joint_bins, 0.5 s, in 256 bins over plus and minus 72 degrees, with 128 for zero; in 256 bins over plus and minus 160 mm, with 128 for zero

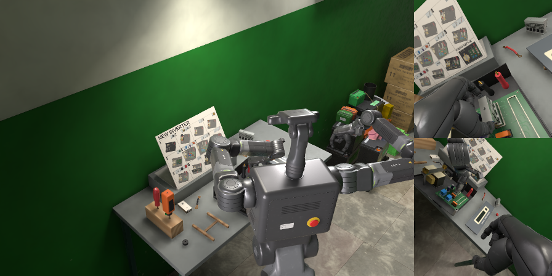R joints 65 95 -55 109 113 -66 -31, 366 -408 271, 0 0 -100, 72 70 0, 23, tips 15 21 124, 15 73 126, 7 43 74, -10 40 66, -21 40 59. L joints 85 -1 -104 84 56 -98 134, 474 -44 104, 6 -6 -100, -71 -71 0, 32, tips 14 -14 124, 14 -78 125, 7 -45 63, -10 -43 56, -22 -42 51. Torso joints 365. Base. Camera -972 499 1375, 80 -16 -57, -20 -98 -1

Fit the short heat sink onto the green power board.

128 128 128 128 128 128 128 60 128 128 128 128 128 128 128 128 128 128 128 128 128 128 128 127 130 128 130 126 131 128 45 128 128 128 128 128 128 128 128 128 128 128 128 128 128 128 128 128 128 128
